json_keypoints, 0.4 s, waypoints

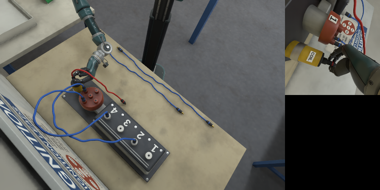R 560 -345 148, 59 -79 -15, 81 58 13, 15, tips 10 32 124, 25 61 126, 3 63 126, -10 43 56, -22 42 51. Base. Camera 932 0 930, -43 1 -90, -22 97 12
{"arm": {"points": [489.5, -249.7, 165.8, 546.2, -355.1, 146.2, 574.5, -334.9, 150.6], "thumb": [9.9, 31.7, 123.7], "index": [25.4, 60.6, 126.0], "middle": [3.5, 62.8, 125.7], "ring": [-10.0, 43.4, 55.6], "little": [-22.2, 42.1, 50.5]}, "base": [0.0, 0.0, 0.000]}

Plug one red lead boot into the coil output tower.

{"arm": {"points": [474.8, -231.4, 176.4, 525.8, -340.8, 156.1, 565.0, -312.9, 162.3], "thumb": [13.5, 25.9, 124.2], "index": [23.9, 68.4, 125.2], "middle": [4.1, 69.8, 124.8], "ring": [-10.0, 41.1, 61.5], "little": [-21.6, 40.3, 55.3]}, "base": [0.1, 0.2, 0.000]}
